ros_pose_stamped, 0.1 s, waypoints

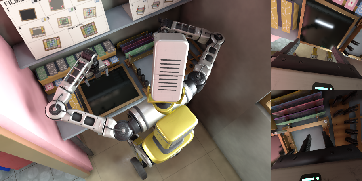R 469 -320 977, 28 -3 -96, -11 -99 0, 38. L 403 167 1053, 0 0 -100, 0 -100 0, 110. Base. Camera -214 311 2049, 39 -25 -89, -56 -83 -1
right_pose: {position: {x: 0.4692, y: -0.3197, z: 0.9772}, orientation: {x: 0.988, y: -0.054, z: 0.142, w: 0.008}}
right_gripper: {position: 0.0384}
left_pose: {position: {x: 0.4032, y: 0.1673, z: 1.0531}, orientation: {x: 1.000, y: 0.001, z: 0.000, w: 0.000}}
left_gripper: {position: 0.1100}
base: {forward: 0.0000, left: 0.0000, turn_left: 0.000}

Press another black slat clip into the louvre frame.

right_pose: {position: {x: 0.4866, y: -0.3704, z: 0.9708}, orientation: {x: 0.990, y: -0.052, z: 0.133, w: 0.006}}
left_pose: {position: {x: 0.4034, y: 0.1667, z: 1.0531}, orientation: {x: 1.000, y: 0.001, z: 0.000, w: 0.000}}
base: {forward: 0.0000, left: -0.0001, turn_left: 0.000}
